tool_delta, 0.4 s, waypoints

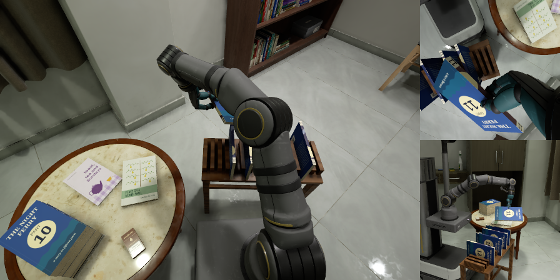R 16 481 524, 84 44 32, -41 90 -15, 5, tips 12 29 104, 19 47 106, 5 47 105. Base. Camera 1232, 0 80 60, 100 0 0

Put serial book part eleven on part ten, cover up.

R534582382544475493495t503521491i498488495m500491496 B500500500
